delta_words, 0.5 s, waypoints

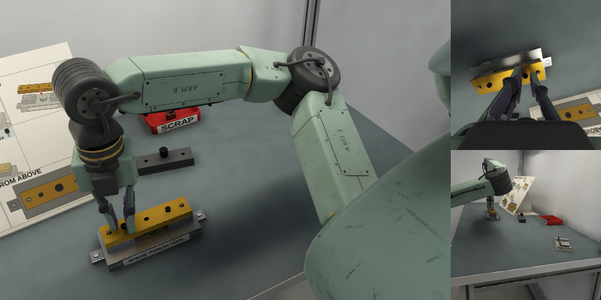R -186 513 445, 0 100 0, -98 0 -19, 16. Base. Camera 587, -2 64 77, 100 2 0

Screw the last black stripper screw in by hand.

R down 1 ccw 62 B500500500
